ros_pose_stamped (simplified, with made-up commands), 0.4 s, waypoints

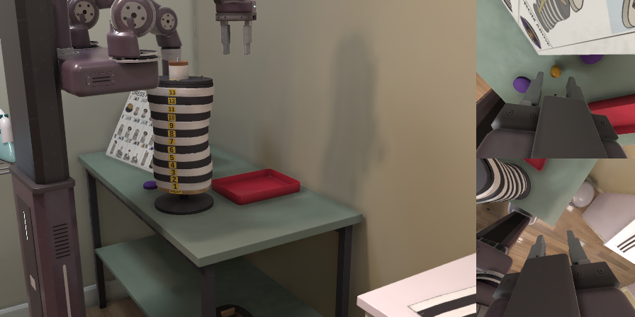R 301 -290 1226, 1 0 -100, 61 -79 1, 45. L 378 202 788, -1 0 -100, 84 -55 -1, 48. Base. Camera -551 -1479 1366, 56 78 -28, 81 -59 -1
right_pose: {position: {x: 0.3006, y: -0.2897, z: 1.2265}, orientation: {x: 0.946, y: 0.324, z: 0.002, w: 0.002}}
right_gripper: {position: 0.0449}
left_pose: {position: {x: 0.3783, y: 0.2024, z: 0.7878}, orientation: {x: -0.880, y: -0.475, z: 0.003, w: 0.002}}
left_gripper: {position: 0.0477}
base: {forward: 0.0000, left: 0.0000, turn_left: 0.000}

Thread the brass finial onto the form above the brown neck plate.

right_pose: {position: {x: 0.3002, y: -0.2897, z: 1.2264}, orientation: {x: 0.946, y: 0.324, z: 0.003, w: 0.002}}
left_pose: {position: {x: 0.3770, y: 0.1992, z: 0.7389}, orientation: {x: -0.880, y: -0.475, z: 0.004, w: 0.002}}
base: {forward: -0.0001, left: 0.0000, turn_left: 0.000}
